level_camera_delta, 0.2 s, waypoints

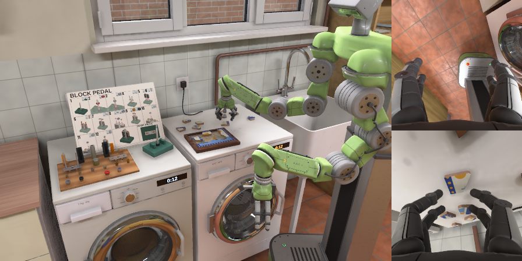R 174 706 1662, 7 92 39, -99 0 17, 51, tips 19 -34 147, 18 34 146, -18 33 146, -18 -33 147. L 237 792 911, 0 100 0, 5 0 100, 126, tips 18 74 147, 18 -74 147, -18 -74 147, -18 74 147. Base. Camera 1603, 0 43 90, 100 1 0

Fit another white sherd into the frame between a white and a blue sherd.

R499513499500500501499t500500500i500500500m500500500r500500500 L500500500 B500500500
